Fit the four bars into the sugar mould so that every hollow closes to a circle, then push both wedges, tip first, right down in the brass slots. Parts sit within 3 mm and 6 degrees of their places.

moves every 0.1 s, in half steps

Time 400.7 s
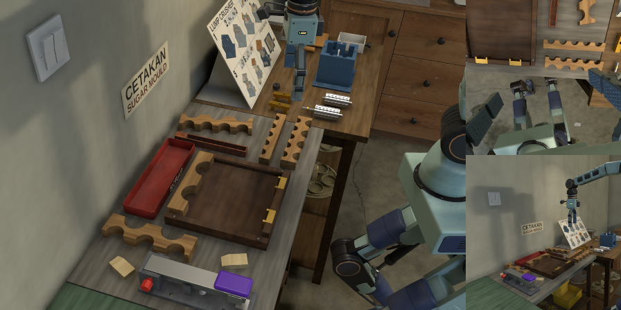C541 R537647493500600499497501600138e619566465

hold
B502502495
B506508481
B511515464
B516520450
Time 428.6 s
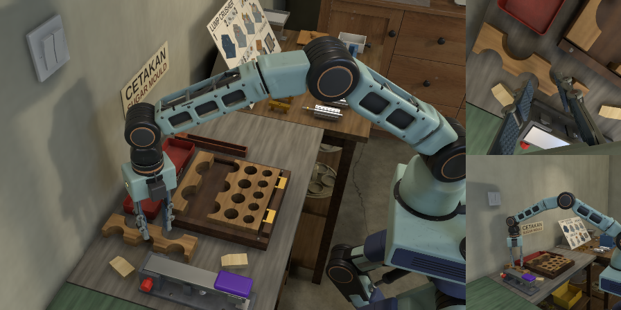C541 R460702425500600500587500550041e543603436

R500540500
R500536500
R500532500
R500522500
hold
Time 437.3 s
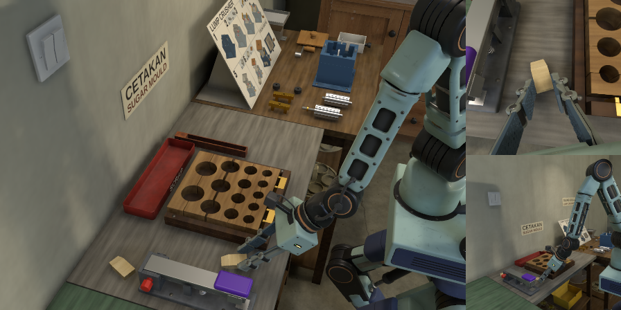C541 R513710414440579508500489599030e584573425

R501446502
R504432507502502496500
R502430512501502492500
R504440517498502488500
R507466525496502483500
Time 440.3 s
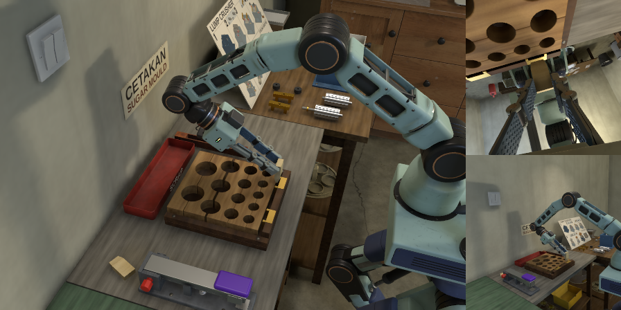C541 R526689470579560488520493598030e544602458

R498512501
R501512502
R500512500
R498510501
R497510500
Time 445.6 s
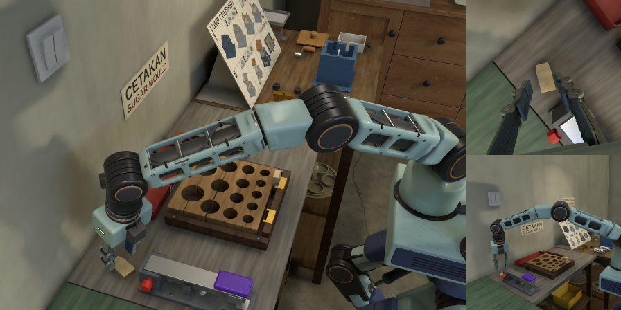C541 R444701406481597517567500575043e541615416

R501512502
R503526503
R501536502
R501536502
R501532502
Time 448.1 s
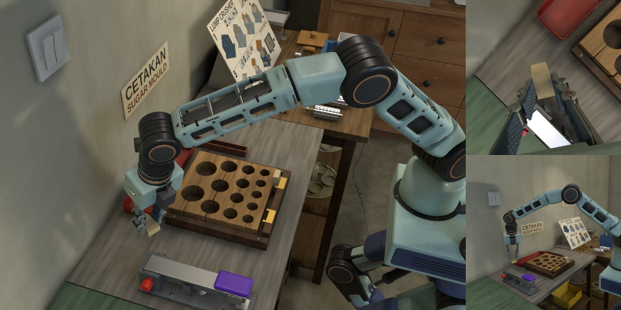C541 R460690421482597519575501567029e553595421

R574510569500516500500
R575510570500516497500
R575510570500514497500
R574508569502514499500
R575508570502516499500
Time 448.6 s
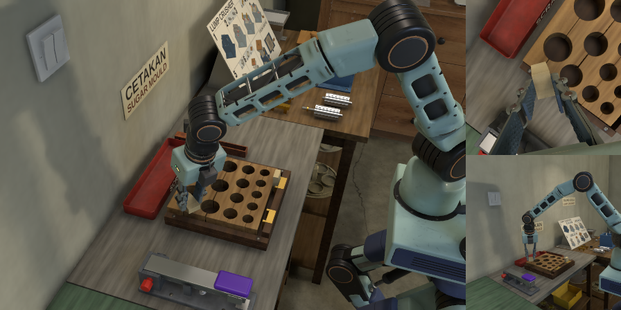C541 R481692441485597521583501555029e567582427

R573510567502516499500
R566512559502514499500
R548516543502510499500
R526524525500506497500
R509530511
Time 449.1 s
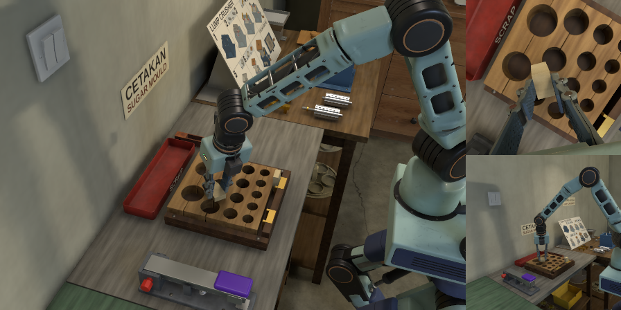C541 R494697453488597523588500547029e574577432

R503530503
R502516499
hold
hold
R499502498500500500515
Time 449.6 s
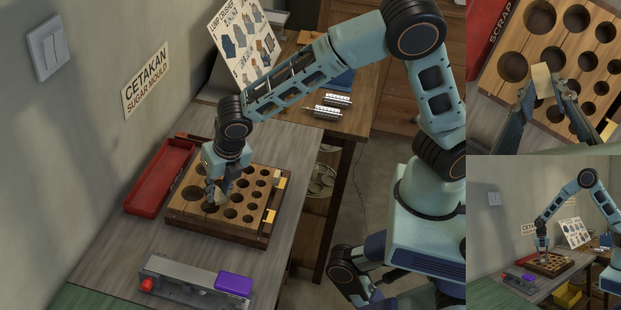C541 R494700453488597523588500547029e572578431

hold
hold
hold
R500498500503500503500
R502496499511500507500
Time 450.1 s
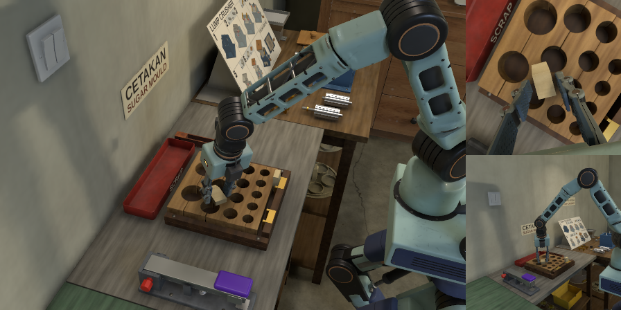C541 R494700453487596524588500547044e572578431

R505492493519500510500
R506490488527500514500
R507488486535500518500
R506488485538500518500e530520404
R504486486535500518500
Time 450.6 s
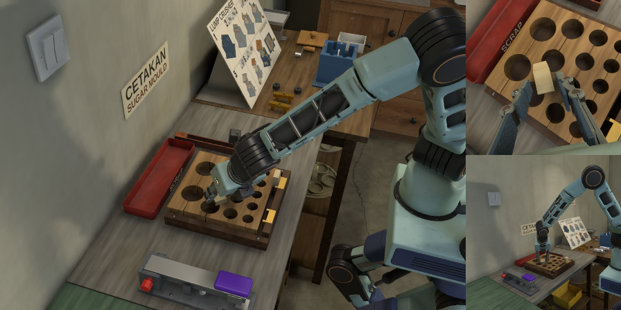C541 R496697450475584548588500547044e579579414

R502488490527500514500
R503492495516502510500
R502498499509502505500
hold
hold
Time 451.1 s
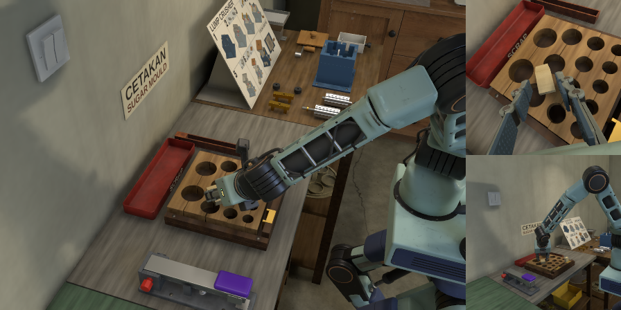C541 R496695449469574560589500546044e582584402

hold
R502508499499498498500
R503516500
R501520502
R500516500
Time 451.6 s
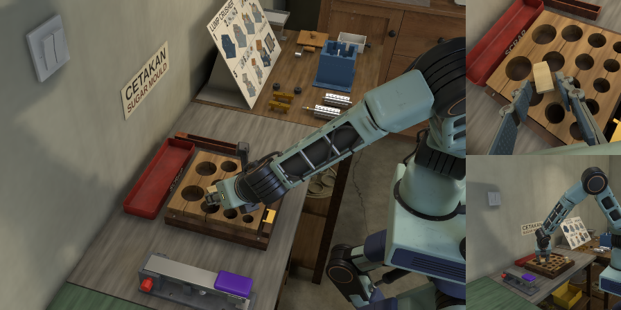C541 R496698449469574559588500547044e581585401

R500510500
R500504500500500500476
R500500500
hold
hold
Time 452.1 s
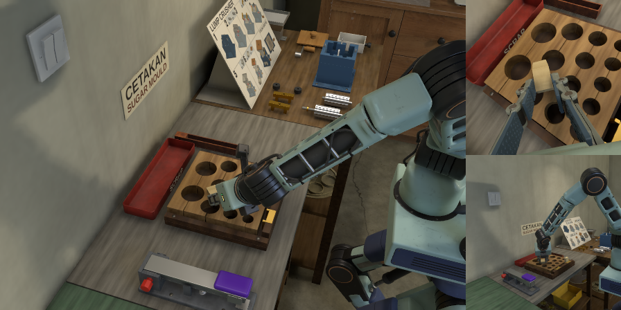C541 R496699449469574559588500547029e581585400

hold
hold
R500496500
R503476500499498496500
R507460499494496487500
R517466496482492466500
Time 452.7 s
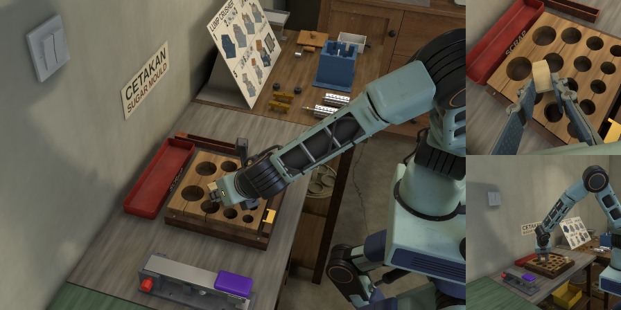C541 R497695449471577557587497549029e582581406

R528478493470486442500
R534484491462478431500
R538486487456476430500
R540488486452474431500
R537488485446472433500
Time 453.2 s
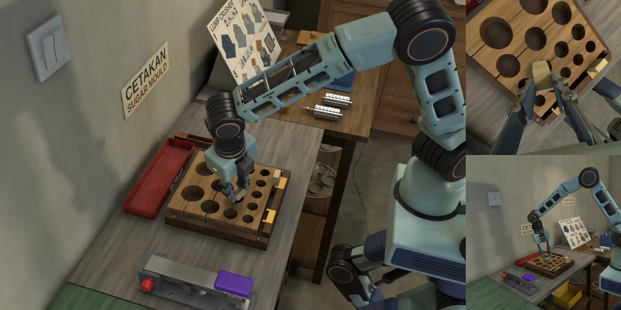C541 R506690446516595525565471571029e571579428

R537488485441474434500
R538486487438474437500
R538486487435476442500
R537490488437480448500
R525508493455488464500
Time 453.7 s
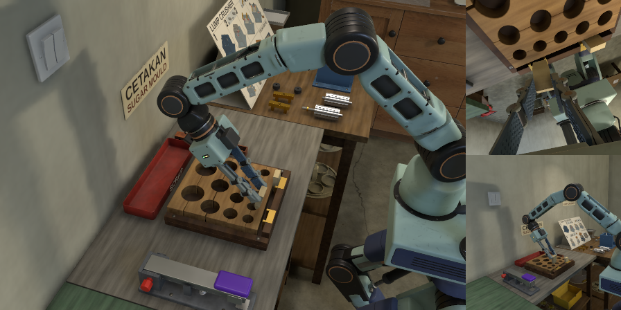C541 R516686442564575484532493594029e550594443

R512522496476496481500
R506518498491498492500
hold
R502502499
hold
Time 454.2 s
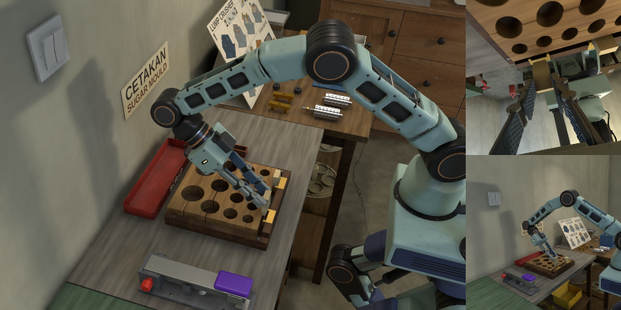C541 R518689442571567478530500596029e545600446

R500500500
hold
R500502500
R500506503497502500500
R500510503
R500512503
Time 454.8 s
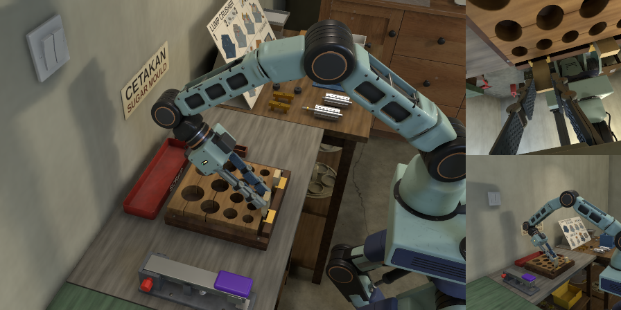C541 R518690442571567476530501595029e545600447

R500512500
R500512500
R500512500
R500512500
R500510500
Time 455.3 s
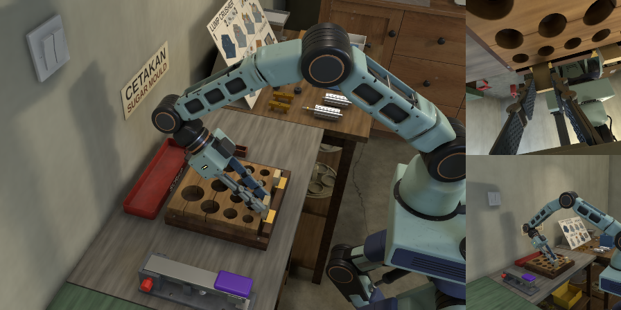C541 R518694442571567477530501595029e543602447

R500510500
R500512500498500501500
R497512500
R497512500
R500512500
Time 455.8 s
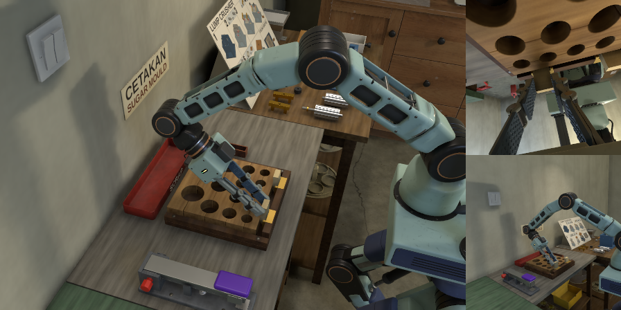C541 R518696442571567476530502595029e542603447

R500512500
R500510500
R500510500
R500510500
hold
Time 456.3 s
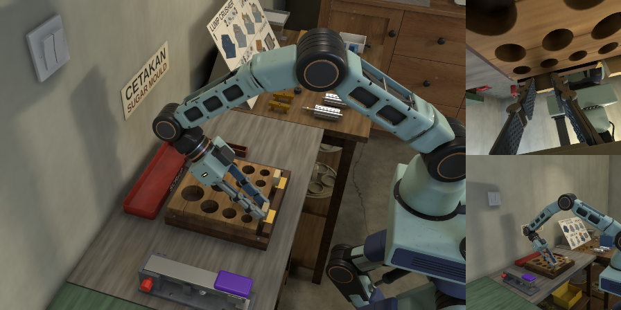C541 R518699442571567476530502595029e541604447

R500506500
hold
hold
R500500500500500500500
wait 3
R500500500500500500513
hold
hold
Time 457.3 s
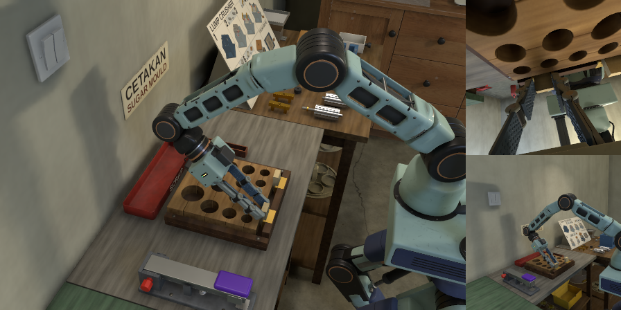C541 R518699442571566476530502595032e541605447

hold
R497496500
R490480503
R482460507501500502510
R475440510502500506500
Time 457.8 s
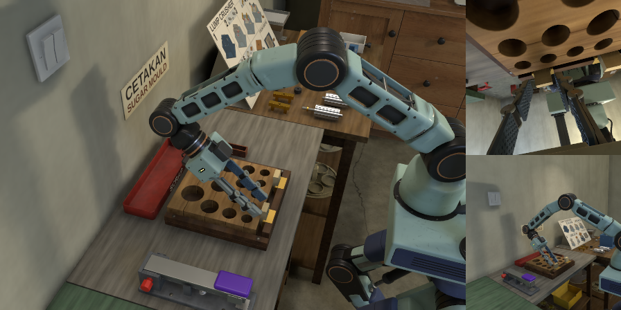C541 R516696442571567476530502595042e542604448

R470426511503500510500
R469422512504500512500
R470428511504500512500
R477446506503500510500
R485464504502500506500
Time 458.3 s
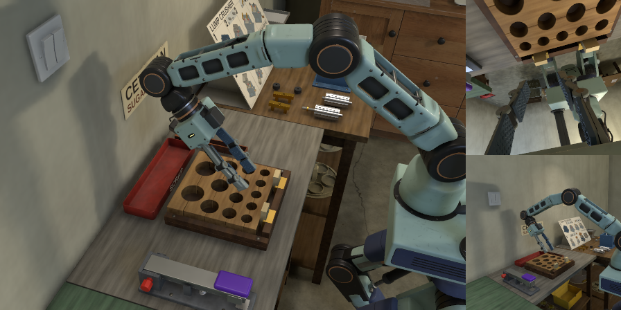C541 R508676445563575479530502595052e547597448

R494484502
hold
hold
hold
hold
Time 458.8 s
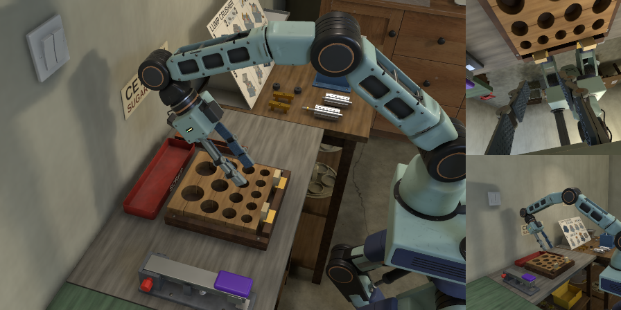C541 R507674446562575479530501595052e547597448

hold
hold
hold
hold
hold
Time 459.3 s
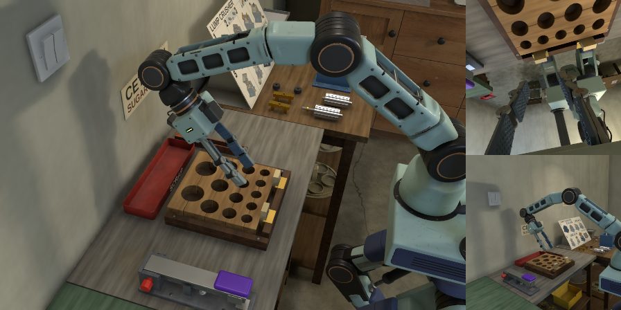C541 R507674446562575479530501595052e547597448

done
